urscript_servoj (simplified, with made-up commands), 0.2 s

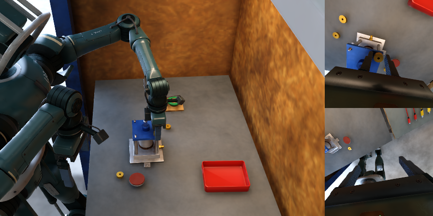R joints 132 53 -96 126 -53 98 -106, 299 -186 366, 0 0 -100, 0 -100 0, 110. L joints 98 45 -108 108 -88 77 -101, 437 187 137, 0 0 -100, 29 -96 0, 34. Torso joints 452. Base. Camera 610 -768 1105, -12 74 -66, 98 17 2
right: servoj([2.3023, 0.9302, -1.6709, 2.1942, -0.9301, 1.7098, -1.8535])
right: rq_move(0)
left: servoj([1.7102, 0.7839, -1.8819, 1.8788, -1.5362, 1.3398, -1.7680])
left: rq_move(176)
set_torso([0.452])
set_base([0.000, 0.000, 0.0000])

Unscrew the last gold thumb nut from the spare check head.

left: servoj([1.7104, 0.7843, -1.8820, 1.8793, -1.5365, 1.3398, -1.7693])
left: rq_move(255)
set_base([0.000, 0.000, -0.0001])
